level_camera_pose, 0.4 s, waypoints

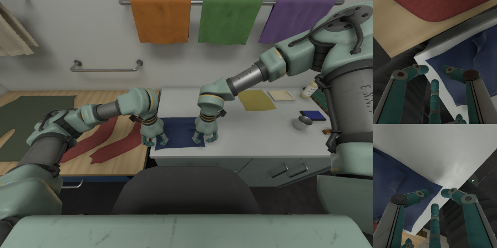R 79 492 303, 0 100 0, 8 0 -100, 30, tips 0 -23 147, 20 12 147, -20 12 147. L -132 492 288, 1 100 0, -9 1 100, 30, tips 0 23 146, 20 -12 146, -20 -11 147. Base. Head 0 52. Camera 971, 0 79 62, 100 0 0
R520623326500600500508500400030t500500500i500500500m500500500 L467623322501600500491501600030t500500500i500500500m500500500 B500500500 E500500

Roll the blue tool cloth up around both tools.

R517634325500600500503500400030t500499500 L466634320501600499482501598031
